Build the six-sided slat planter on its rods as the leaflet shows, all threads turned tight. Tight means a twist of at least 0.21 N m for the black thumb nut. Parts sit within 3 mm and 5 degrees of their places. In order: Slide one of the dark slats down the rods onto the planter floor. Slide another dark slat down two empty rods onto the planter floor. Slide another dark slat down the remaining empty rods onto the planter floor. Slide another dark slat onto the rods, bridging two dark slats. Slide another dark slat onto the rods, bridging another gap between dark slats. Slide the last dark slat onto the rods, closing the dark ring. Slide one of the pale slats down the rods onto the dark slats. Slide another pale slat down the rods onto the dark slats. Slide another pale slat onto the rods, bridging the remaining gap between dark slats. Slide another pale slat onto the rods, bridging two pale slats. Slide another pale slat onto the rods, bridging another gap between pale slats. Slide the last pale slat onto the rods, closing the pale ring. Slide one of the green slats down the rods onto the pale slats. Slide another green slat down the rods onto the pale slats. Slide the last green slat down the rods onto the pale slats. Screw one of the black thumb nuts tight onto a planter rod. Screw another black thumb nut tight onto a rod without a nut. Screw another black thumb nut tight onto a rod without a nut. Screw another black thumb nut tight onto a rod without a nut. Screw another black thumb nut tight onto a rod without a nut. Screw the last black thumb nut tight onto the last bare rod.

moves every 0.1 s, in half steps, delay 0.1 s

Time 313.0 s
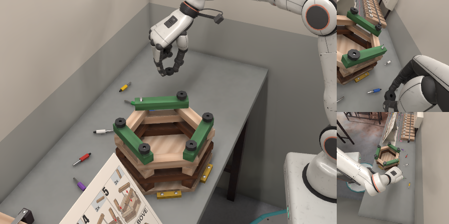C541 R502701529500600501413501451011t522543677i522588678m509563590r486560580l469559573e597621475

R434464379496434499500
R439472386496436499500
R441480392496438499500
R457496418496452499500
R475510449497472499500
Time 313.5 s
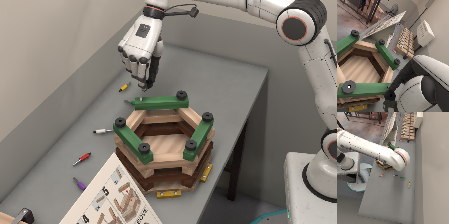C541 R485693499500600501455501411012t522543677i522588678m509564589r486560580l469559572e581628475

R489510476498488501500
R497504491498496501500
R502500499
R503498501498500501500
R502498499498500501500
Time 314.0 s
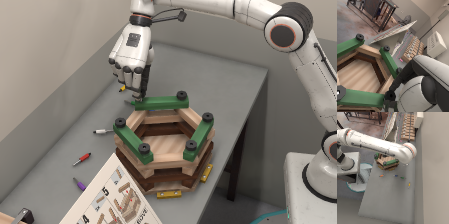C541 R481695493501600500467500406012t522543677i522588678m509564589r486560580l469559572e576632474

hold
R503502501498500501500
R503504501496500501500
R503508501
R502508499
